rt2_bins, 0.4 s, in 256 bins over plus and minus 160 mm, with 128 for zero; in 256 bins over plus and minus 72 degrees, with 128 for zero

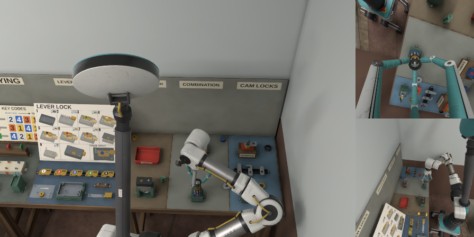R 490 -207 131, 1 0 -100, 100 -6 1, 32, tips 0 -22 199, 20 12 199, -20 11 199. Base. Camera -489 -403 1668, 64 18 -74, 23 -97 -3

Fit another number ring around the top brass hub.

0 129 128 121 123 137 128 229 128 128 128 128 128 128 128 128 128 128 128 128
